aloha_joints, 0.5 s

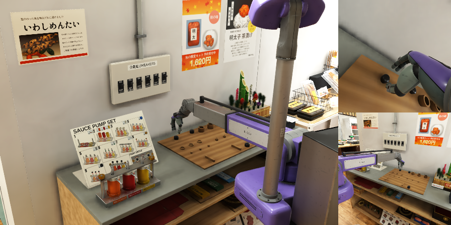R joints -8 86 262 1 -49 -1, 892 131 73, 0 0 -100, 99 15 0, 44, tips 15 18 122, 23 77 123, 6 77 123, -9 31 78, -19 32 70. Torso joints 630. Base. Camera -859 898 925, 86 -35 -36, -38 -92 0
[-0.134, 1.497, 0.262, 0.016, -0.849, -0.024, 0.47, 0.015, 0.018, 0.122, 0.023, 0.077, 0.123, 0.006, 0.077, 0.123, -0.009, 0.031, 0.078, -0.019, 0.032, 0.070, 0.630, 0.000, 0.000, 0.000]

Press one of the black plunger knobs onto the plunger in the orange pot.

[-0.134, 1.457, 0.267, 0.016, -0.810, -0.025, 0.47, 0.015, 0.018, 0.122, 0.023, 0.077, 0.123, 0.006, 0.077, 0.123, -0.009, 0.031, 0.078, -0.017, 0.032, 0.071, 0.630, 0.000, 0.000, 0.000]
